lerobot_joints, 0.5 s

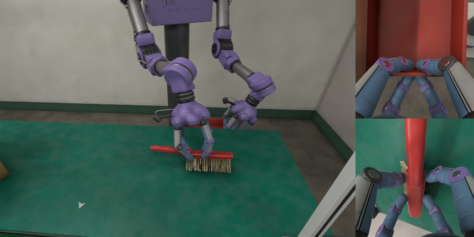R joints 27 -5 75 27 -95 -82, 741 -192 814, 40 7 -92, -37 93 -9, 50, tips 0 -33 178, 38 0 178, 0 37 178, -34 0 178. L joints 19 -8 68 54 -116 66, 548 72 685, -15 -39 -91, -90 -34 29, 11, tips 0 17 178, 16 0 178, -2 -14 177, -14 -2 177. Camera 1192 -414 1301, -78 27 -57, 33 94 -2
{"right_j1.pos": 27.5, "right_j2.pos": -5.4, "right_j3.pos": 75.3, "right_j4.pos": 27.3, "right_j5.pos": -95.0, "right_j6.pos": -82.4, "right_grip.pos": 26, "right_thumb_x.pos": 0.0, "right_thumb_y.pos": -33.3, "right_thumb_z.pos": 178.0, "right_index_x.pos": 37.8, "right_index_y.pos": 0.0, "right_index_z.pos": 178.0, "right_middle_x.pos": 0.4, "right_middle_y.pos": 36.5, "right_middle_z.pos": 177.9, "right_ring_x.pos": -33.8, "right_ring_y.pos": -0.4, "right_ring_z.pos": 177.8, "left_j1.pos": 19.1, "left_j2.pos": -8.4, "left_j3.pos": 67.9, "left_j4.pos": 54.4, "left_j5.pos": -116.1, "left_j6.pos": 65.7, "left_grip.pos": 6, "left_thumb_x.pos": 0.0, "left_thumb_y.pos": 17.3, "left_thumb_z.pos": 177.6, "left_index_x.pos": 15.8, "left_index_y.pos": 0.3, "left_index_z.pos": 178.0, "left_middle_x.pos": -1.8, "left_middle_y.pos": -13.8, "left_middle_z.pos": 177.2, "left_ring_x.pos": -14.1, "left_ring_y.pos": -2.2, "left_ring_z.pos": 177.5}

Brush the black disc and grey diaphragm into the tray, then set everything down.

{"right_j1.pos": 26.4, "right_j2.pos": -5.5, "right_j3.pos": 77.0, "right_j4.pos": 29.3, "right_j5.pos": -97.2, "right_j6.pos": -82.9, "right_grip.pos": 18, "right_thumb_x.pos": 0.0, "right_thumb_y.pos": -20.4, "right_thumb_z.pos": 172.6, "right_index_x.pos": 19.7, "right_index_y.pos": -7.8, "right_index_z.pos": 170.0, "right_middle_x.pos": -4.7, "right_middle_y.pos": 18.3, "right_middle_z.pos": 169.8, "right_ring_x.pos": -16.9, "right_ring_y.pos": 6.4, "right_ring_z.pos": 170.8, "left_j1.pos": 19.1, "left_j2.pos": -8.4, "left_j3.pos": 67.9, "left_j4.pos": 54.6, "left_j5.pos": -116.1, "left_j6.pos": 65.7, "left_grip.pos": 0, "left_thumb_x.pos": 0.0, "left_thumb_y.pos": 15.0, "left_thumb_z.pos": 176.5, "left_index_x.pos": 8.9, "left_index_y.pos": -1.5, "left_index_z.pos": 174.1, "left_middle_x.pos": -1.0, "left_middle_y.pos": -9.8, "left_middle_z.pos": 175.1, "left_ring_x.pos": -10.2, "left_ring_y.pos": -2.1, "left_ring_z.pos": 175.5}
